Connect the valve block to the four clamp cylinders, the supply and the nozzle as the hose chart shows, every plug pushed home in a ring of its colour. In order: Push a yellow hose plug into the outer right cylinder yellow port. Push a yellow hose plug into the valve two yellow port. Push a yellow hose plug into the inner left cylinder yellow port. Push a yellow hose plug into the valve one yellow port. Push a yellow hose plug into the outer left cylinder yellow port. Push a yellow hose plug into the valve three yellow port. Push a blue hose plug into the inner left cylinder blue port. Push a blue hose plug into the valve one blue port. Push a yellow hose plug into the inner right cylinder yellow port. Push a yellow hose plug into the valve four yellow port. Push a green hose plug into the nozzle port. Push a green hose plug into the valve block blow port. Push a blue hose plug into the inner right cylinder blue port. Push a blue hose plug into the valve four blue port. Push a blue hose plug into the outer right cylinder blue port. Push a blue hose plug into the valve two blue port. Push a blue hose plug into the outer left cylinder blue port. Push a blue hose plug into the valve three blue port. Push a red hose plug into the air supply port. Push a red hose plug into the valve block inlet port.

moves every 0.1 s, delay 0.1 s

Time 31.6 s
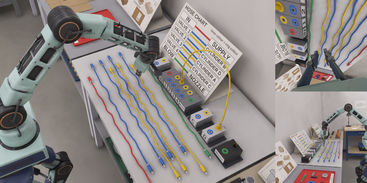C549 R503755501485589543437525427024e445644441

R499510516505511514500
R498510516505511514500
R497510517505511515500
R497512517505511514500
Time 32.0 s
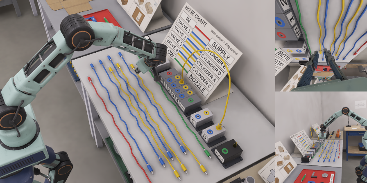C549 R503760508474581553421514440024e453652442

R495515518505509512500
R493516517504508511500
R494514513503506508500
R495510509502504504500
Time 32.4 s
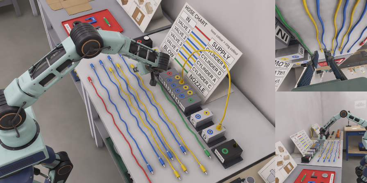C549 R500766515468572561412501452024e459661443

R497505505
hold
R500500500500500500500
hold
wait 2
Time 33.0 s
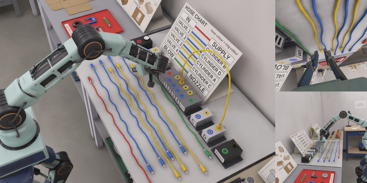C549 R499768517467571563411500454024e460663444

hold
R496504511500500500490
R493508520500500501500
R493510517
R497510507
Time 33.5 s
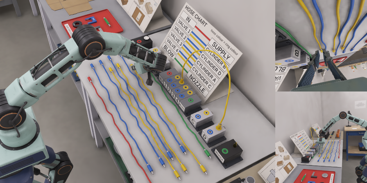C549 R497770522467571562411499454014e460665446

R499509502
R500509501500501500507
R500505500
hold
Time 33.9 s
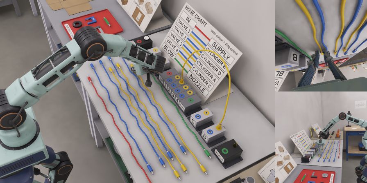C549 R497774523467571563411499455021e461668447

R499500500
hold
R497500503
R496500506
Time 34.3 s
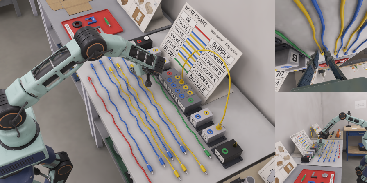C549 R496774524467571563411499455021e460667447

R495500509
R495500510
R497502506
R499503502
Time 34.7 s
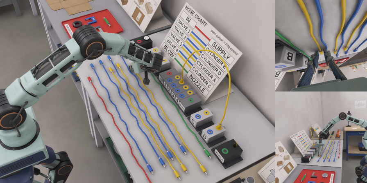C549 R494774527467571563411499455021e460667449

hold
R500503500
R500503500500500500490
R500503500500500500490
R501503500500500500490
